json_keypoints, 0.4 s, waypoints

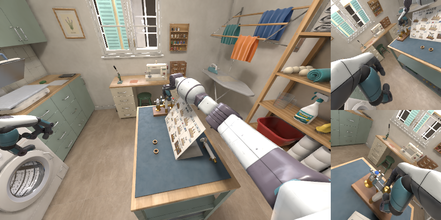R 983 -190 189, -1 0 -100, 96 26 -1, 12, tips 24 33 133, 26 78 135, 8 54 91. L 483 421 343, -1 0 -100, -95 30 1, 17, tips 24 -32 133, 25 -85 135, 8 -54 93. Base. Camera 124 -16 707, 79 -15 -59, -18 -98 0
{"right": {"points": [984.5, -189.1, 309.0, 967.9, -193.8, 189.1, 998.7, -185.4, 188.8], "thumb": [24.2, 33.5, 132.7], "index": [26.3, 77.6, 135.0], "middle": [8.4, 54.0, 91.3]}, "left": {"points": [484.0, 420.9, 463.0, 465.6, 426.4, 343.2, 500.7, 415.2, 342.9], "thumb": [24.4, -32.1, 133.0], "index": [25.4, -84.6, 135.0], "middle": [8.5, -54.2, 92.6]}, "base": [0.0, 0.0, 0.000]}

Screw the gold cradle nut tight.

{"right": {"points": [980.8, -190.8, 309.8, 965.9, -185.9, 189.8, 994.7, -197.7, 189.8], "thumb": [24.3, 33.8, 132.6], "index": [26.2, 77.2, 135.0], "middle": [9.2, 54.0, 90.8]}, "left": {"points": [484.1, 421.3, 463.3, 465.5, 426.8, 343.4, 501.1, 415.5, 343.2], "thumb": [24.5, -32.7, 133.4], "index": [25.2, -85.0, 134.6], "middle": [8.5, -54.0, 92.3]}}
